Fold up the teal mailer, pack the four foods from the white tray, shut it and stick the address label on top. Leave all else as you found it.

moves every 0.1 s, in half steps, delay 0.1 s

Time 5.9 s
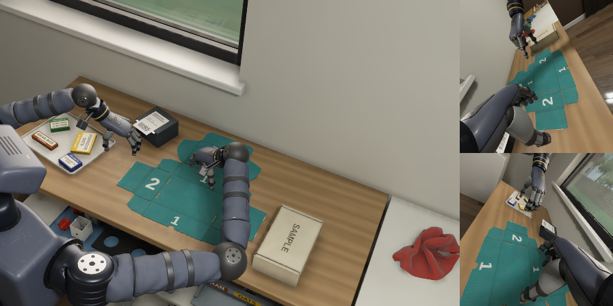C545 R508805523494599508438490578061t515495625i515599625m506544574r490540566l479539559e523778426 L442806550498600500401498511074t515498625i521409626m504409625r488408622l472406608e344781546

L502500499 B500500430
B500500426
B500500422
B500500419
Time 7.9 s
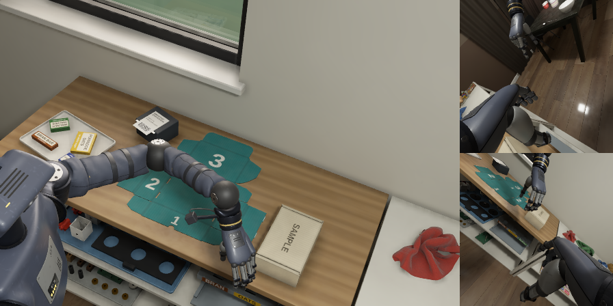C545 R538804371504599510534490593061t515495625i515599625m506543574r490540566l479539559e464778307 L527805442499600502457498590074t515498625i521409626m504409625r488408622l472406608e472780522

R501500504 B500500488
L499500504 B502500496
B512500499
B527500501
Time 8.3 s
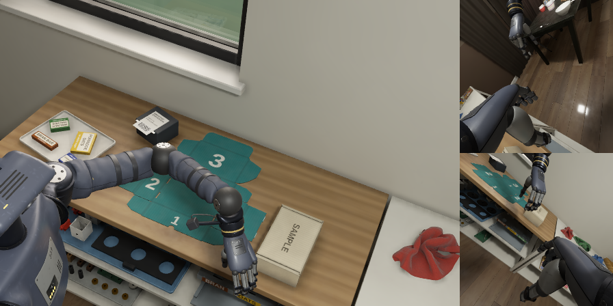C545 R538804369504599510536489593061t515495625i515599625m506543574r490540566l479539559e463778306 L528805439500600502459498591074t515498625i521409626m504409625r488408622l472406608e476781521

B542500501
B551500501
B552500500
L500500500 B546500500
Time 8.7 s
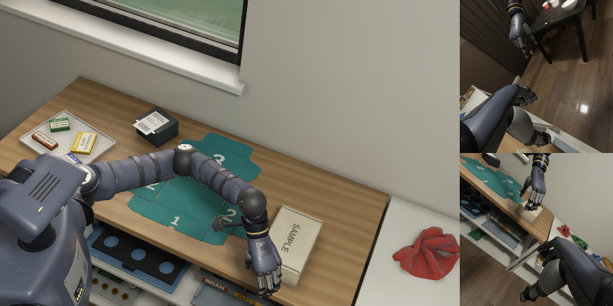C545 R559805368504599510536490593061t515495625i515599625m506543574r490540566l479539559e483778305 L549806439499600502459498591074t515498625i521408626m504409625r488408622l472406608e495781520

B533500500
B516500500
B503500503
L492494501499500498500 B499500511
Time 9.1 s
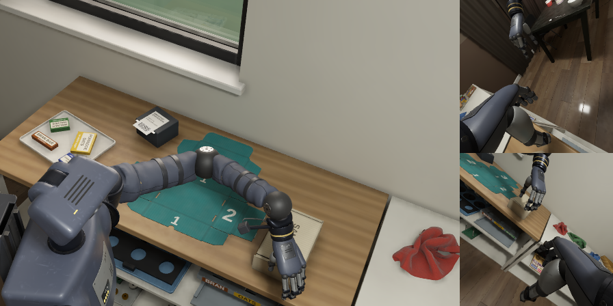C545 R568805368504599510536490593061t515495625i515599625m506543574r490540566l479539559e492778305 L558806439499600502459498591074t515498625i521408626m504409625r488408622l472406608e504781520

B499500521
R504502505 L503502503 B500500531
B500500540
L499500503 B500500549
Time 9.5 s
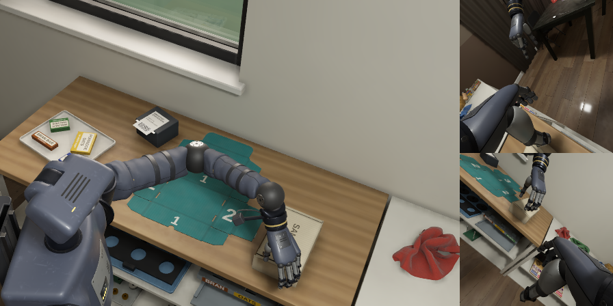C545 R572805381503599510528490595061t515495625i515599625m506543574r490540566l479539559e501778312 L556806450499600502452498587074t515498625i521408626m504409625r488408622l472406608e495781527

B500500556
L497498503 B500500562
R501500502500498500500 B500500568
B500500573
